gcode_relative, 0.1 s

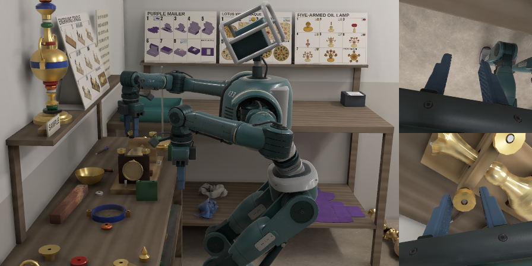R 503 -63 894, 0 -1 -100, -72 70 0, 39. L 279 402 861, 0 0 -100, 0 -100 0, 40. Base. Camera 180 1933 1420, 3 -97 -25, -100 -3 1

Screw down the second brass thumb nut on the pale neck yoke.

T1 G91 G1 X0.0 Y0.0 Z0.0 A0.1 B-0.1 C0.2 S39.5
